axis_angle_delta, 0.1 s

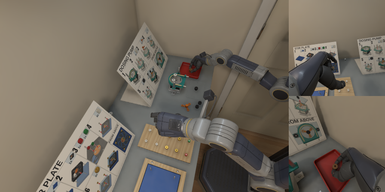R 508 -357 823, 43 26 -87, 51 -86 0, 10, tips 15 28 124, 16 62 125, 7 45 63, -10 42 56, -22 42 51. L 516 161 1068, 35 -44 -83, -93 -30 -23, 45, tips 15 -5 124, 15 -87 125, 6 -43 75, -10 -40 66, -22 -39 60. Base. Camera 416 454 1635, 30 -51 -81, -92 -38 -9

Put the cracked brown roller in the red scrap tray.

right position: -0.1 0.0 0.2; gripper: 1.4; thumb: 0.0 -0.3 0.0; index: 0.0 0.3 0.0; middle: 0.0 -0.1 0.2; ring: 0.0 0.0 0.1; little: 0.1 -0.1 0.1
left position: -0.5 -2.4 -2.9; rotation: -0.18 0.22 0.96 9.6; gripper: 2.8; thumb: 0.0 -1.3 0.0; index: 0.0 1.2 0.0; middle: 0.0 -0.1 0.1; ring: 0.1 0.0 0.1; little: 0.0 0.0 0.0
base: 0.0 0.0 0.0
